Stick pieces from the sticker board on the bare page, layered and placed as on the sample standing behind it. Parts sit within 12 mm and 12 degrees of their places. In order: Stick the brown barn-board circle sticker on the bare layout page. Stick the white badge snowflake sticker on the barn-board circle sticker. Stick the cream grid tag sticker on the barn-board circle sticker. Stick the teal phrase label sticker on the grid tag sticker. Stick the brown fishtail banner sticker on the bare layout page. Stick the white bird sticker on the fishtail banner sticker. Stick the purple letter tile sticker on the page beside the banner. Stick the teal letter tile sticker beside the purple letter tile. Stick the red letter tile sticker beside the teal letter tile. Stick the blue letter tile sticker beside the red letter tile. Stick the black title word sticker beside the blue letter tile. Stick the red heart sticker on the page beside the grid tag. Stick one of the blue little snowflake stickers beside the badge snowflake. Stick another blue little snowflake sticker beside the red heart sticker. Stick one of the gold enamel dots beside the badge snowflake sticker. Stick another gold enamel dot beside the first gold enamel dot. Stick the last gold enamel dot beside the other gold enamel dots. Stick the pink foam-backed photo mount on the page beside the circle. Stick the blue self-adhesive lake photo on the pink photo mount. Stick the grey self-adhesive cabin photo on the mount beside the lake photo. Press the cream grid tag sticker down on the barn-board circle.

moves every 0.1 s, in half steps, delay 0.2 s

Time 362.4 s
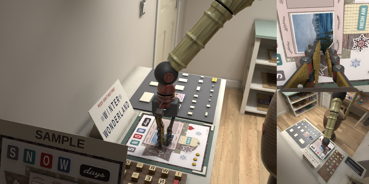C526 R534667498505600499595495471013e603523512

R510502499498500500515
R510502499
R510502499
R512502499
R510502499
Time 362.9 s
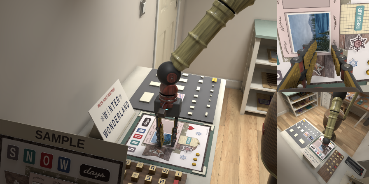C526 R536667497504600499595495471034e604522512

R508502500
hold
hold
R506482504
R509460511500500500491
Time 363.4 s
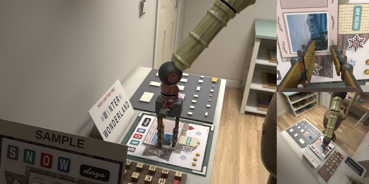C526 R537667497504600499595496471034e605521512

R512438537500500506500
R520434565503500512500
R526452591505500514500
R529476604507500516500
R529494610507500516500
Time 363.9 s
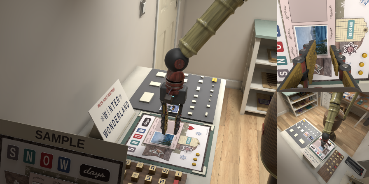C526 R540655509497600500596503471026e614510518

R529498610505500516500
R531498610505500516500
R533500610507500516500
R531508608507500516500
R528516600507500516500
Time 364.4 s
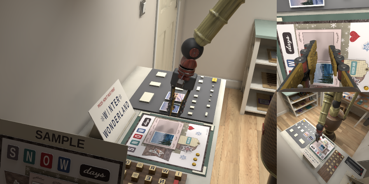C526 R548655538483598504594518471026e624504531

R521524579507502516500
R513524551507500514500
R507516524505500510500
hold
hold
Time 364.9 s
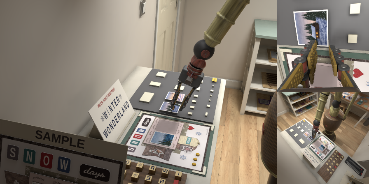C526 R552661556471595509591530472026e627505539

hold
hold
hold
R502496504
R504496504
R504496504
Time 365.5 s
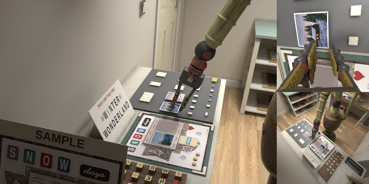C526 R552660556470595509591531472026e627506539

hold
hold
hold
R500510500
R500522500
R500524502
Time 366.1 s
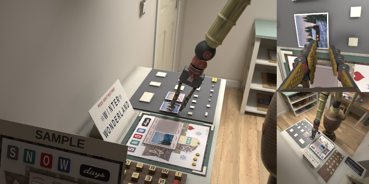C526 R552660556470595509591531472026e627506539

R498516502
R498508502
R494502502
R494496504
hold
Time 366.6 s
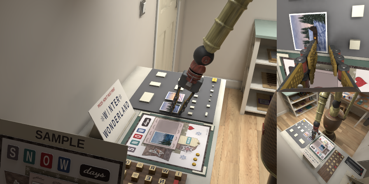C526 R551666556471595509591531472026e624510540

R496494502
R496492502
R496490502
R496488502
R494486502
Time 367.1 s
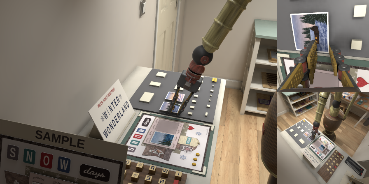C526 R551665557471595509591530472026e623509540

R494484504
R496484504
R498486502
R496486502
R496488502
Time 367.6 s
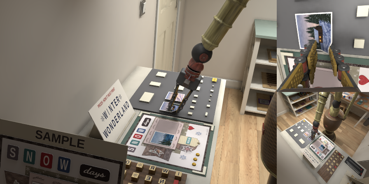C526 R549662557470595509591531472026e624508540

R494490504
R494494504500500498487
R494502506495500484500
R496512504490500471474
R494518502488500465500
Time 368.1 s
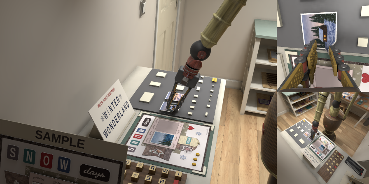C526 R548661558472596509591529472026e622507541

R496518502490500467500
R498508502493500478500
hold
R500498502
hold
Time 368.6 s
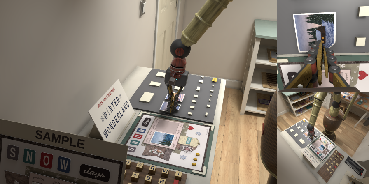C526 R546665558498600501595502470001e612514544

hold
R500494502
R500492504
R500488504
R500484506
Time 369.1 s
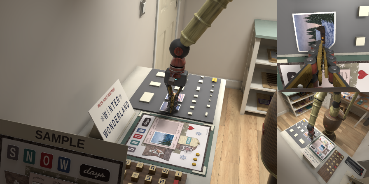C526 R546665558498600501595502470000e612513544

R500482508
R500480508
R500472506
R500460502
R498442498
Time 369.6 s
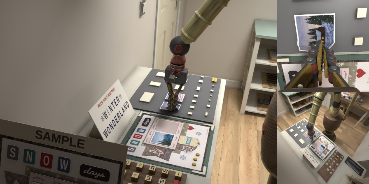C526 R547662559498600501595502470000e614511544

R493430488500500502500
R474434462502500508500
R454454435505500514500
R439476418507500518500
R434492412505500518500
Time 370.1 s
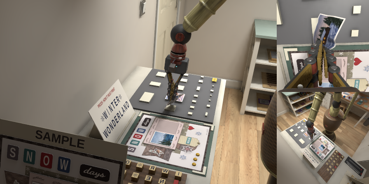C526 R543647553493600502595507470000e620504538

R437502414503498520500
R441506420503498520500
R456518435505500520500
R471530452505500520500
R502530470
